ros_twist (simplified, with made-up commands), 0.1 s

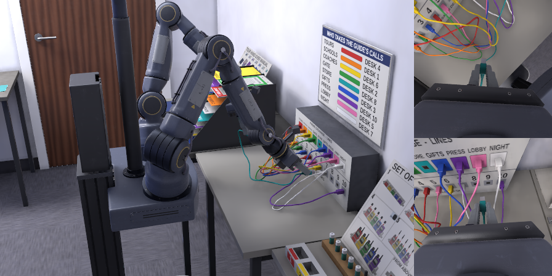R 543 -135 130, 73 2 -69, 1 -100 -1, 14. L 405 94 201, 21 -28 -94, -80 -61 0, 14. Base. Camera -91 -1559 938, 18 90 -40, 98 -21 -3

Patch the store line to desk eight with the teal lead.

right_twist: {linear: {x: 0.022, y: 0.012, z: -0.121}, angular: {x: 0.00, y: 0.00, z: 0.00}}
right_gripper: {position: 0.000}
left_twist: {linear: {x: 0.128, y: -0.079, z: 0.002}, angular: {x: -0.06, y: -0.18, z: 1.18}}
left_gripper: {position: 0.000}
cmd_vel: {linear: {x: 0.000, y: 0.000}, angular: {z: 0.00}}
